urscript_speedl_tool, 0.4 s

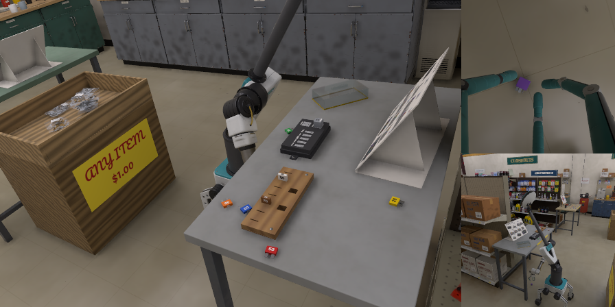R 226 1520 1320, 6 94 -33, -98 -1 -19, 34, tips 0 -44 200, 11 6 199, -12 7 200. Base. Camera 1636, -8 55 83, 99 15 0

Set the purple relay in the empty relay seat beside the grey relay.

speedl(in_tool([-0.064, 0.004, 0.123, 0.07, 0.00, -0.10]), a=5)
rq_move(205)
set_thumb([0.000, 0.000, 0.000])
set_index([0.000, 0.000, 0.000])
set_middle([0.000, 0.000, 0.000])
set_base([0.000, 0.000, 0.000])
